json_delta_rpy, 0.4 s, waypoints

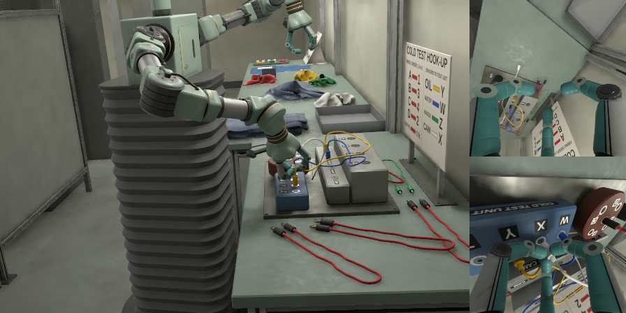R 475 -262 87, 19 51 -84, 30 79 54, 8, tips 0 -10 129, 12 5 133, -12 5 133. L 476 292 371, 26 4 -97, 33 94 13, 44, tips 0 30 133, 26 -15 132, -26 -15 133. Base. Camera 653 -1609 561, -24 92 -29, 97 23 -8

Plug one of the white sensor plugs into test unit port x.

{"right": {"position": {"x": 2.9, "y": 1.7, "z": -6.0}, "grip": 0.00, "thumb": {"thumb_x": 0.0, "thumb_y": 4.7, "thumb_z": -2.6}, "index": {"index_x": -14.2, "index_y": -6.0, "index_z": -10.4}, "middle": {"middle_x": 14.2, "middle_y": -5.9, "middle_z": -10.4}}, "left": {"position": {"x": 0.2, "y": 0.0, "z": -0.1}, "thumb": {"thumb_x": 0.0, "thumb_y": 0.7, "thumb_z": 0.5}, "index": {"index_x": 0.1, "index_y": 0.0, "index_z": -0.1}, "middle": {"middle_x": -0.2, "middle_y": 0.3, "middle_z": -0.1}}}
